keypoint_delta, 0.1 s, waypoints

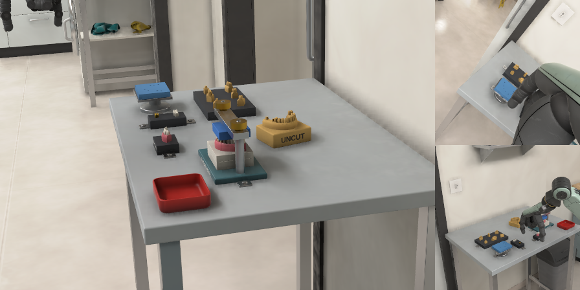R -415 269 1590, 0 100 1, 95 0 30, 60, tips 20 1 149, 20 107 150, 8 53 90, -13 48 80. Camera 495, -1 34 94, 100 4 0

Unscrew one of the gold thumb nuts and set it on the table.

R590508418525500510473500485t500520500i500479500m500500499r500500500
